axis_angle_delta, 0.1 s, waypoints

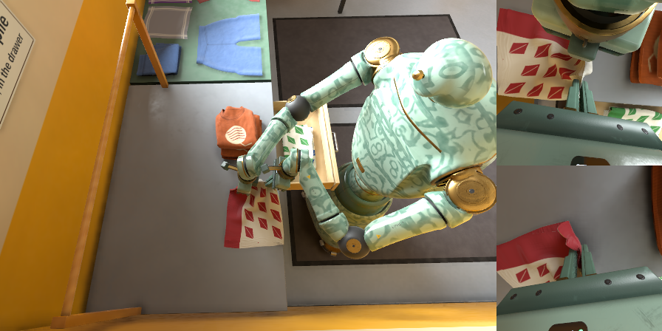R 598 -58 837, 11 -2 -99, -43 -90 -3, 9. L 505 -31 894, 39 -10 -91, -35 -93 -5, 4. Base. Camera 674 317 1896, -10 -40 -91, -96 27 -1

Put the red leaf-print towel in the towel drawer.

right position: 0.5 -0.1 1.5; rotation: -0.11 -0.94 0.32 0.4; gripper: 0.6
left position: 0.0 0.0 0.4; rotation: -0.09 0.49 0.87 1.2; gripper: 0.0
base: 0.0 0.0 0.0
